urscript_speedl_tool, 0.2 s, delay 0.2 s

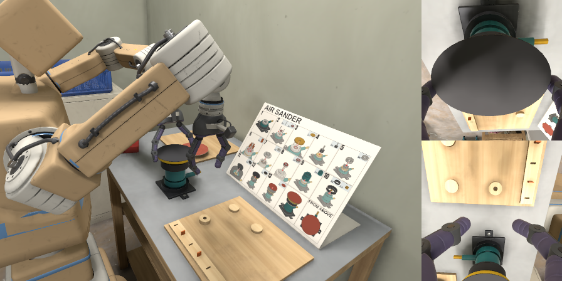R 10 345 603, 0 100 0, -83 0 -56, 48, tips 0 -33 146, 0 32 147. L -94 394 765, 19 94 -28, 83 0 55, 123, tips 0 70 146, 0 -69 146. Base. Camera 524, 2 41 91, 100 -5 0

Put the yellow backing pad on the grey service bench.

speedl(in_tool([0.000, 0.000, 0.000, 0.00, 0.00, 0.00]), a=5) # right
rq_move(157) # right
set_thumb([0.000, 0.000, 0.000]) # right
set_index([0.000, 0.000, 0.000]) # right
speedl(in_tool([0.000, 0.000, 0.000, 0.00, 0.00, 0.00]), a=5) # left
rq_move(52) # left
set_thumb([0.000, -0.144, -0.010]) # left
set_index([0.000, 0.203, -0.059]) # left
set_base([0.000, 0.000, 0.00])
